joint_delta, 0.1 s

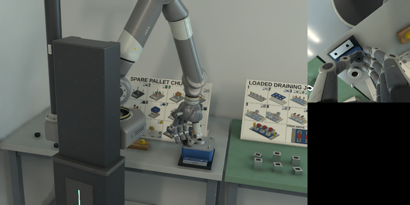R joints 45 20 7 139 -2 26 -114, 343 -191 851, 3 7 -100, 42 91 8, 23, tips 0 -23 175, 30 21 177, 0 23 178, -30 21 178. Torso joints 742. Base. Camera -1125 -732 1575, 85 41 -34, 44 -90 3

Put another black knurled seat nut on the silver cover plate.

R444489440519578468717485t500502499i500500500m500497499r500500500 B500500500
